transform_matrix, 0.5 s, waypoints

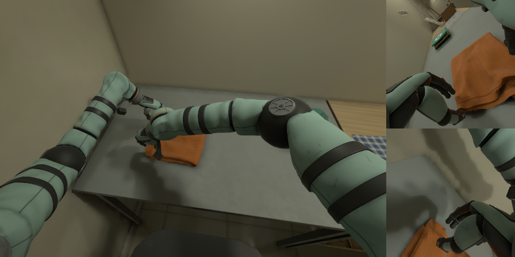R 443 225 63, 16 -3 -99, 21 98 0, 30, tips 13 18 105, 18 61 106, 3 61 106. L 572 236 65, 0 0 -100, -31 95 0, 34, tips 13 -17 104, 18 -63 105, 3 -65 105. Base. Head 8 46. Camera 122 14 595, 62 10 -78, 14 -99 -1
right matrix: -0.966 0.207 0.157 0.443 0.204 0.978 -0.034 0.225 -0.161 -0.001 -0.987 0.063; gripper: 0.030; thumb: 0.013 0.018 0.105; index: 0.018 0.061 0.106; middle: 0.003 0.061 0.106
left matrix: -0.949 -0.314 -0.002 0.572 -0.314 0.949 -0.003 0.236 0.003 -0.002 -1.000 0.065; gripper: 0.034; thumb: 0.013 -0.017 0.104; index: 0.018 -0.063 0.105; middle: 0.003 -0.065 0.105
base: 0.000 0.000 0.000
head: 0.139 0.803

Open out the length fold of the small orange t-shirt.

right matrix: -0.964 0.206 0.169 0.439 0.203 0.978 -0.037 0.245 -0.173 -0.001 -0.985 0.061; thumb: 0.012 0.018 0.105
left matrix: -0.976 -0.218 -0.007 0.580 -0.218 0.976 -0.001 0.233 0.007 0.001 -1.000 0.062; gripper: 0.030; thumb: 0.012 -0.018 0.105; index: 0.017 -0.060 0.105; middle: 0.003 -0.061 0.105
head: 0.138 0.803
